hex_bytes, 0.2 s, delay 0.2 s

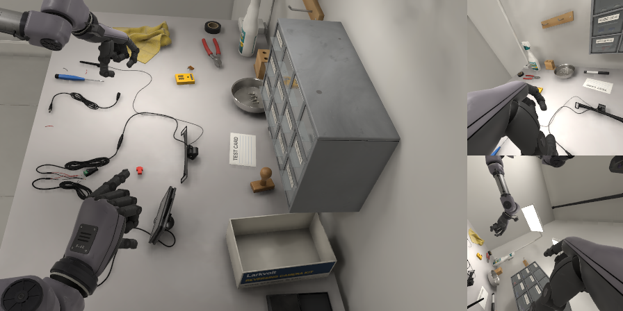R -87 618 440, 53 49 70, -11 -77 63, 72, tips 15 -12 123, 26 105 125, 5 44 75, -11 40 66, -27 38 59. L -187 714 930, 21 96 -19, -53 -5 -85, 28, tips 15 -14 111, 23 -71 110, 5 -44 75, -11 -40 66, -27 -38 59. Base. Camera 934, 10 72 68, 99 -14 0

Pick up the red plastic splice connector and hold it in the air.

8008008008008008004198008008008008008008008008008008008008008008008A080D8308CE7EEABED0A8008167F57FE8247F58007F57ED7FE8007F47FC7FD7F0800800800
